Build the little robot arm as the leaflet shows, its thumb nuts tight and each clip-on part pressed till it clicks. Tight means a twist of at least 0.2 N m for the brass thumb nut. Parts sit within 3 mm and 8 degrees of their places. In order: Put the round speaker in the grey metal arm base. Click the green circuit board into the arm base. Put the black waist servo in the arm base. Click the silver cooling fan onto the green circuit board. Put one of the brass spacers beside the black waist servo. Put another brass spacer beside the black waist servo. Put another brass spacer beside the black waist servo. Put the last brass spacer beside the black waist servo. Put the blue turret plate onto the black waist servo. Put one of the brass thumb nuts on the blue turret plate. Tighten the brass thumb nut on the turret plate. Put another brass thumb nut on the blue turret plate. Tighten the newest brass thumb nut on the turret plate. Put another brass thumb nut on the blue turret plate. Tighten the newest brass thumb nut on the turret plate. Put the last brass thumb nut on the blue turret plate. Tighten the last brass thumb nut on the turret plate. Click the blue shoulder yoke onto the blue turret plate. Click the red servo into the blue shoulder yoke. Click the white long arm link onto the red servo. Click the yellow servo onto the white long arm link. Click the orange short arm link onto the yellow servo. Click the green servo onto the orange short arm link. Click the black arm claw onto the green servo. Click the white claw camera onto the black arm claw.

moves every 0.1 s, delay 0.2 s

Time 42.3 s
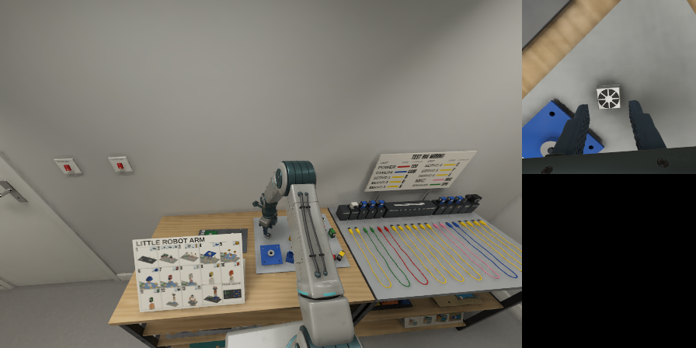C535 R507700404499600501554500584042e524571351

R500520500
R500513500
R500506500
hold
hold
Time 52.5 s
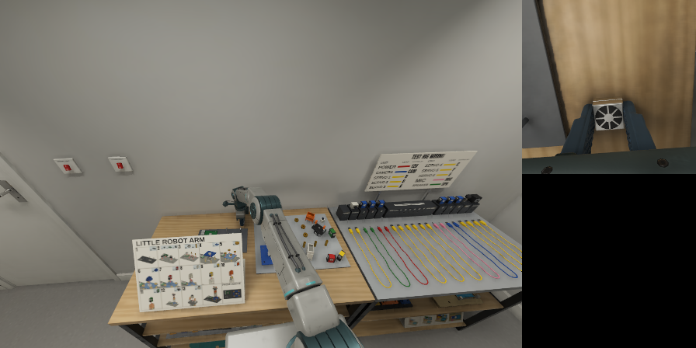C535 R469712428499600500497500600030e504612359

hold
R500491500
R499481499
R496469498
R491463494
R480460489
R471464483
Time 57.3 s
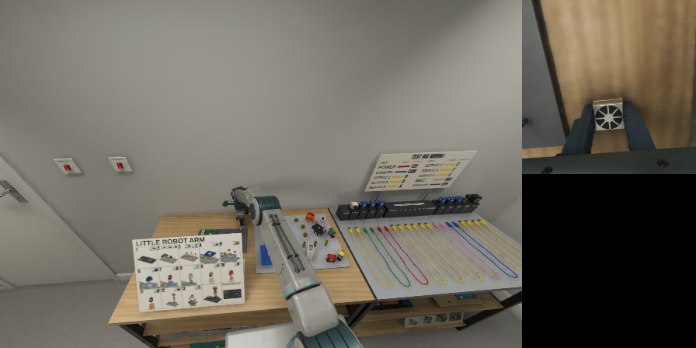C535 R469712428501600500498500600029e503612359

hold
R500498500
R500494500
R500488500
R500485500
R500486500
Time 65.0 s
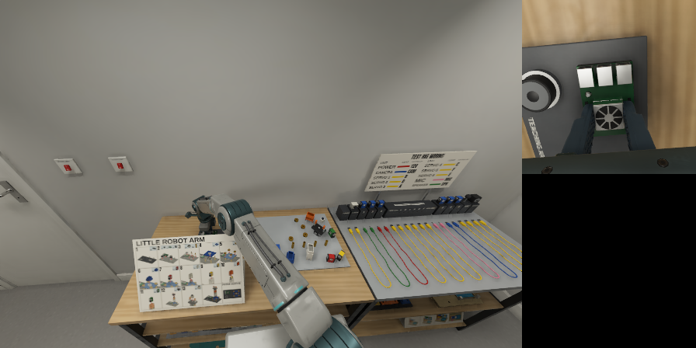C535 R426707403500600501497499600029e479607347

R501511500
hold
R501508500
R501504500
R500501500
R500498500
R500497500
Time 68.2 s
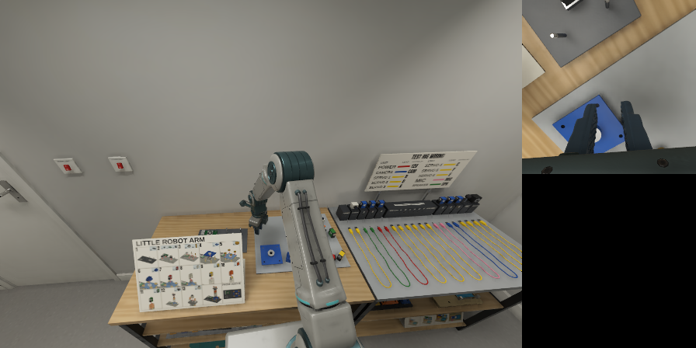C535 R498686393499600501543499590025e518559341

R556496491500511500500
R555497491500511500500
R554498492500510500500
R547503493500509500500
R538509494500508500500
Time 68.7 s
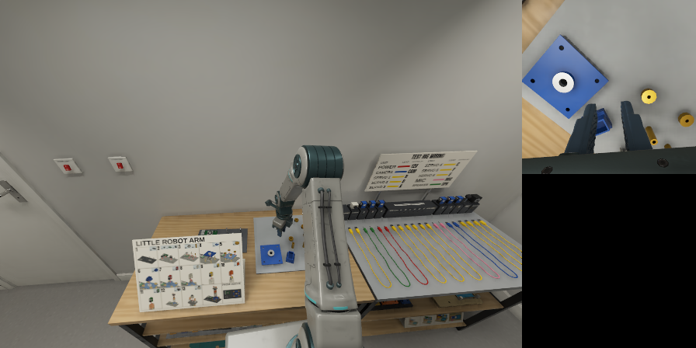C535 R526684389500600501559500580025e533554338

R524517496
R512521499500502500500
R503519499
R501512500
R500505500
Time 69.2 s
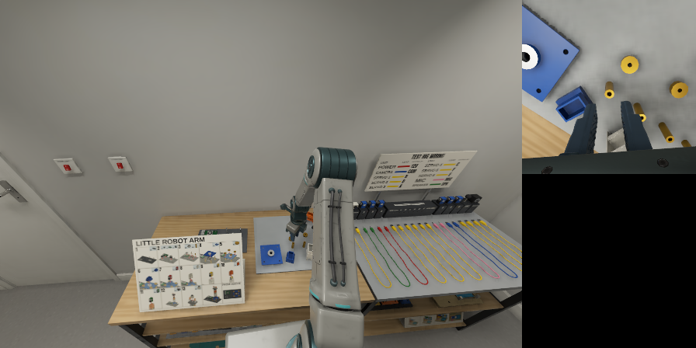C535 R540691387500600501567500575025e542556340

hold
hold
R499500500
hold
hold
R500510500
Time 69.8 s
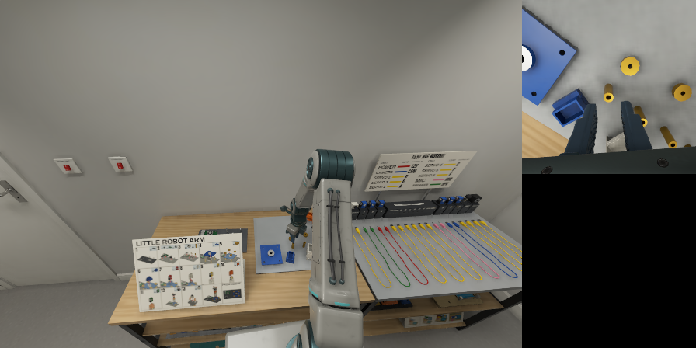C535 R540693387500600501567500575025e542559342

R500519500
R500527500
R500526500
R500520500
R500512500
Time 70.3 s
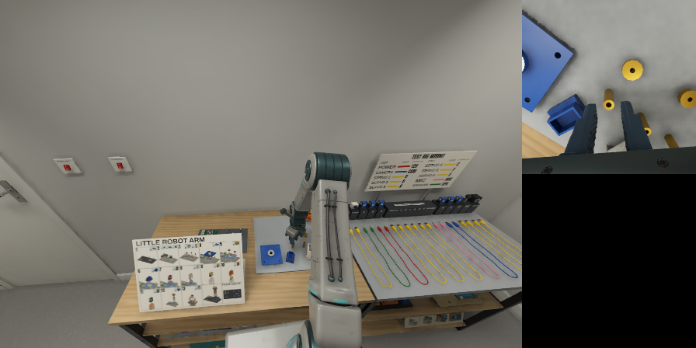C535 R540699387500600501567500575025e542563345

R500506500
hold
R501500500
R501499500500500500475
hold
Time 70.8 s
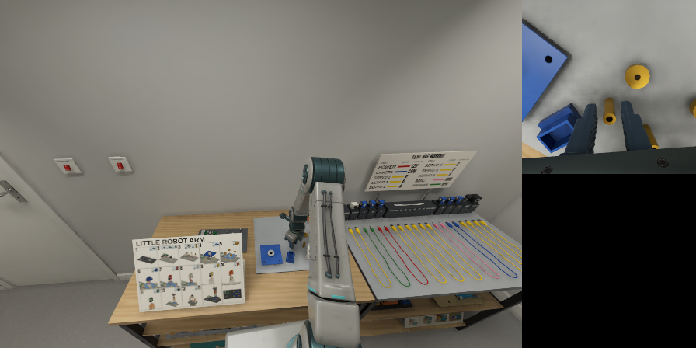C535 R540706387500600501567500575025e542568349

hold
hold
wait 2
R500491500
R499481500
R493470502
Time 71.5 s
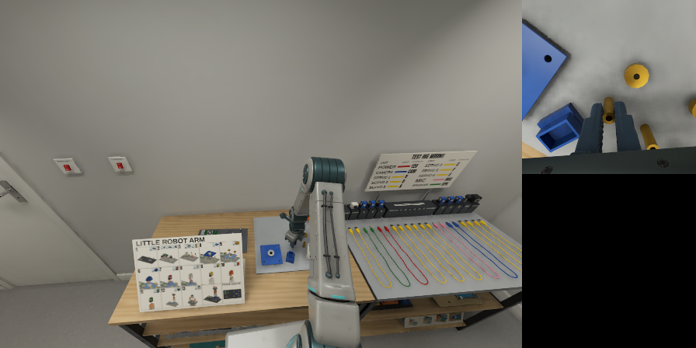C535 R540706387500600501567500575012e542568348

R485466503
R469471507
R456480509
R448488512500501500500
R446491513
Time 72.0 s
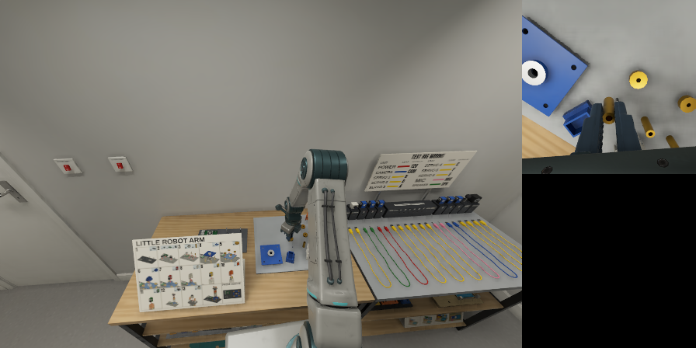C535 R532692389500600501567500575012e538559342

R446492512
R446493512
R446493512
R445493512
R445493512
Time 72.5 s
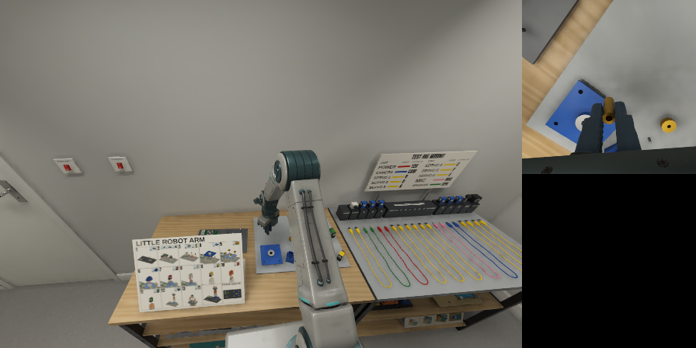C535 R504687395500600501567500574012e522559342

R446493512
R446493512500501500500
R446493512
R446493512e469516499
R448494512
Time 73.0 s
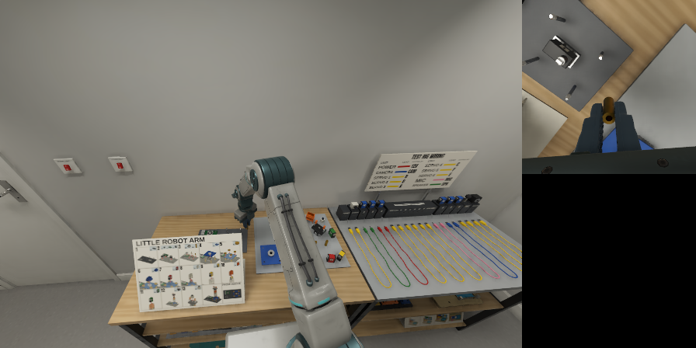C535 R476683400500600500568500573012e507564342

R453497511
R460503509
R473511506501500501500
R485517504
R494516502
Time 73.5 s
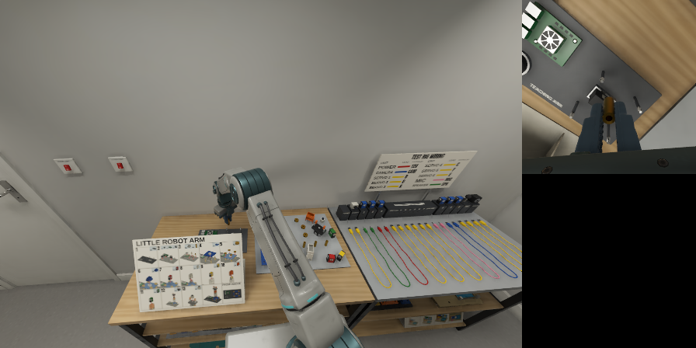C535 R453683405500600500568500573012e493574342

R498511501
R500505500
hold
hold
hold
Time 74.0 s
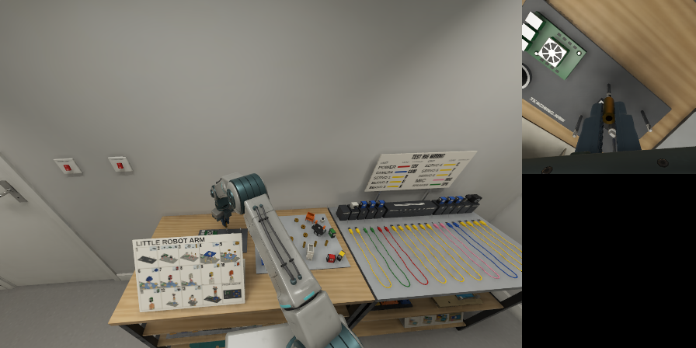C535 R450688406499600501568500573012e490580344

R500504500
R500508500500500499500
R500510500
R500508500
R500507500
R500506500
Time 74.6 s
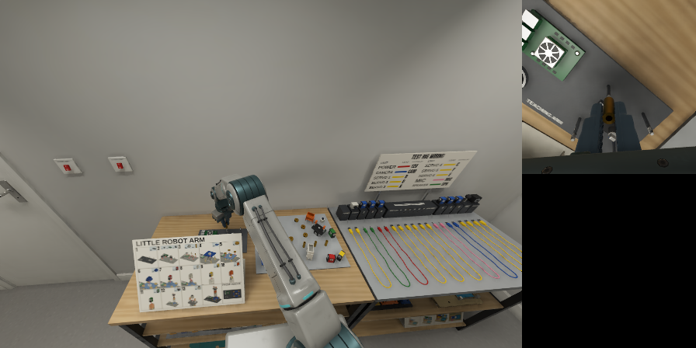C535 R450691405500600501568500573012e489582344

R500504500
hold
hold
R500509500
R500518500
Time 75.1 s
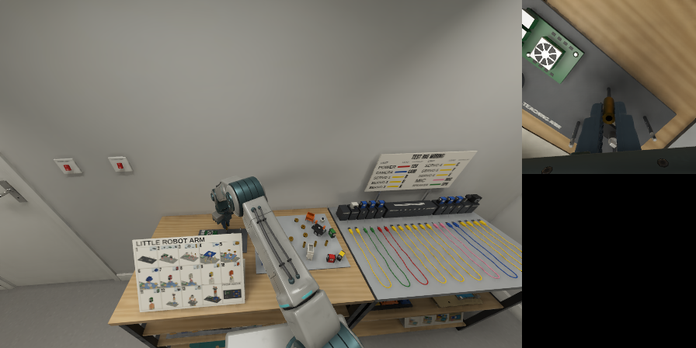C535 R450694405500600501568500573012e489583345

R500525500
R500524500
R501519500
R501512500
R500505500
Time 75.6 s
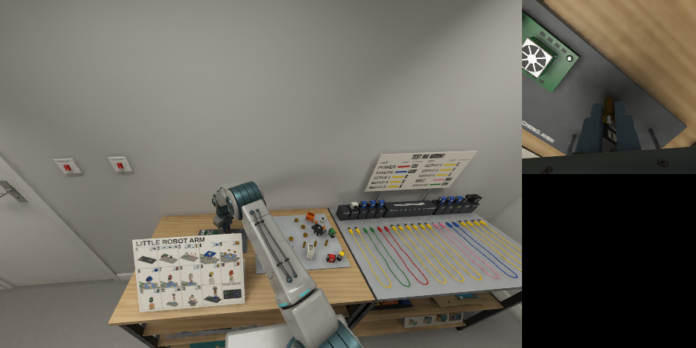C535 R450703405500600501568500573012e488589347

hold
hold
R500501500500500500510
R500501500500500500509
hold
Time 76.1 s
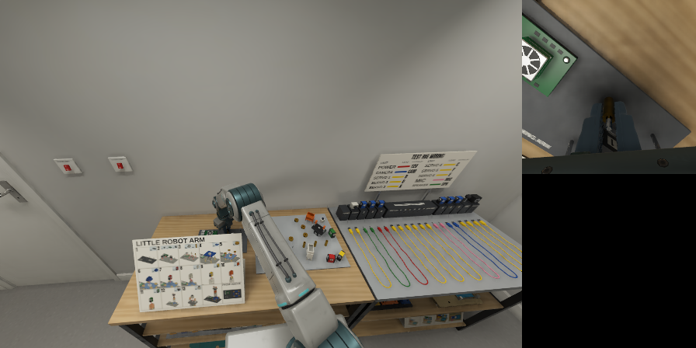C535 R450705406500600501568499573012e487591347

hold
R500494500
R500485500
R504473499
R510464498
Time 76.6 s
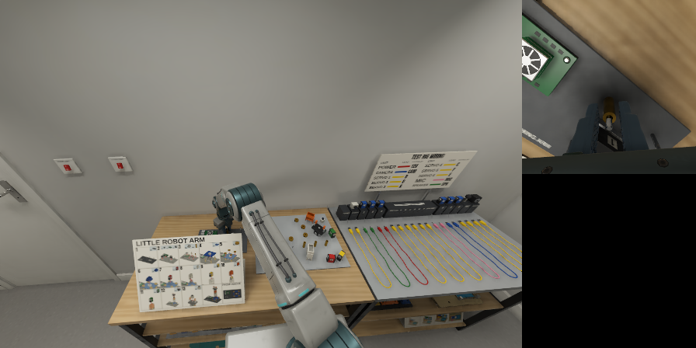C535 R450704406500600501568499573021e488591347

R523463496499500500504
R538472493
R550483491
R556491490
R557495489
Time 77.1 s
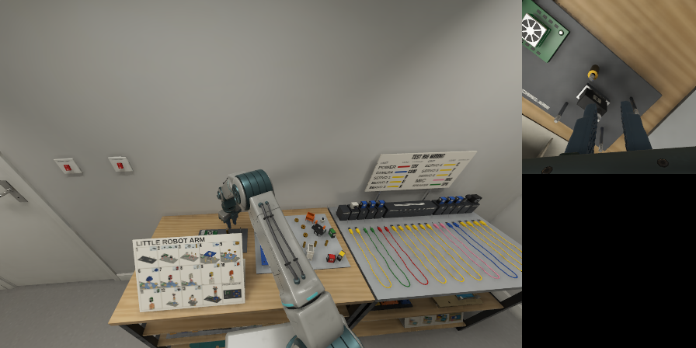C535 R461689404500600501568500573025e494577344

R558497489
R558497489
R558497489
R557496490500499500500
R557496490
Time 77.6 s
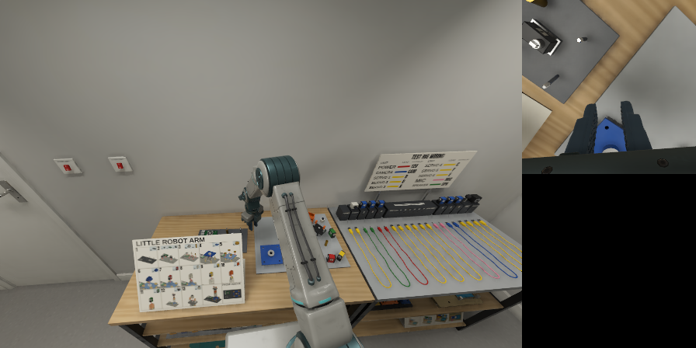C535 R491687399500600501568500573025e510564343

R558497490
R558497489
R558497489
R557497489
R557497490
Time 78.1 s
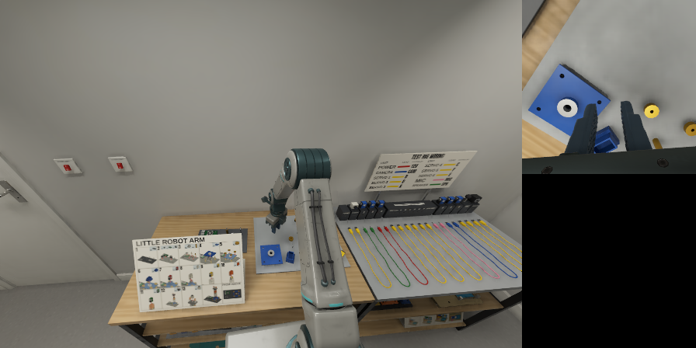C535 R520685394500600501567499574025e528557341

R557496490
R553500490499499500500
R546506491
R533513494
R519520497
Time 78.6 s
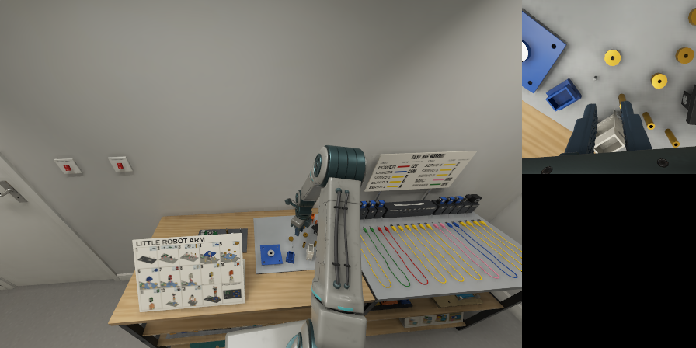C535 R548684390500600501567500575025e545554338

R508521499
R502516500
R500509500
hold
hold
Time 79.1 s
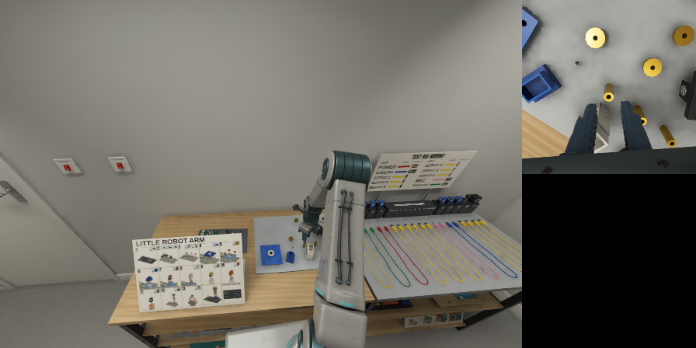C535 R555693388500600500567500574025e552560341

hold
R500509500
R500519500
R500526501
R500526501
R500520500501500500500
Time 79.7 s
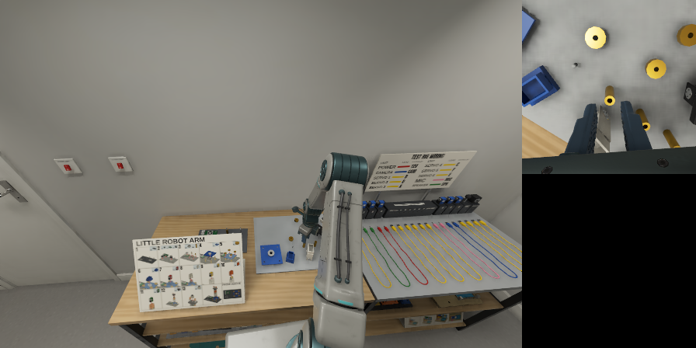C535 R555697388500600500567500574025e552563343

R500513499
hold
R500502500
hold
R500500500500500500475
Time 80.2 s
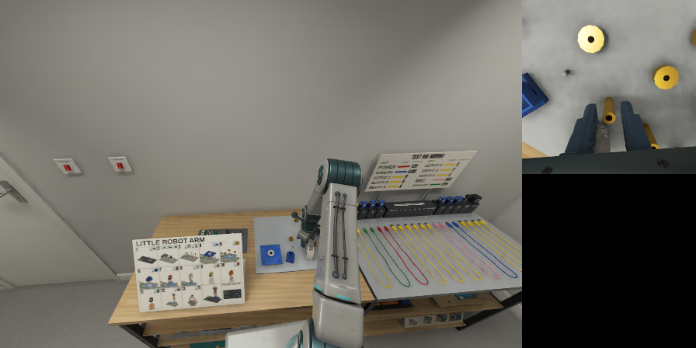C535 R555706389500600501567499574025e552569347

hold
hold
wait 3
R500491500
R499480500
R493469503
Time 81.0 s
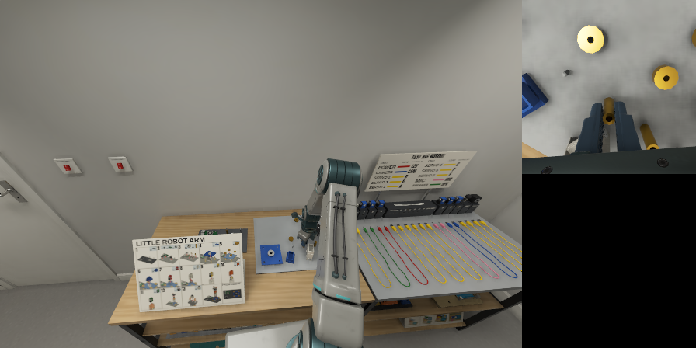C535 R555706389500600501567499574012e552569347

R484466506500499500500
R468472511500498500500
R455481514500497500500e468491499
R447489515500496500500
R445492514500496500500
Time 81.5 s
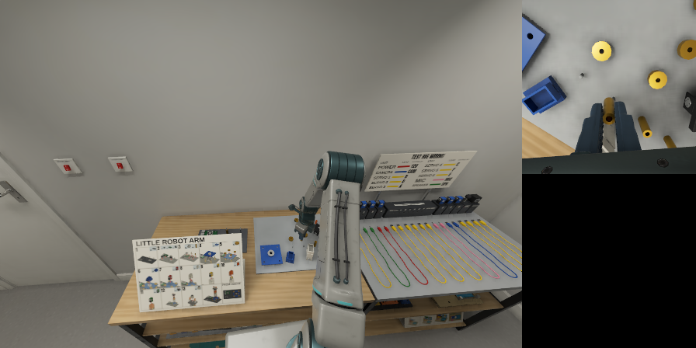C535 R549692391500600501566499575012e548560342

R445494511500496500500
R444493510500496500500
R443494507500496500500
R443493505500497500500
R444493502500497501500
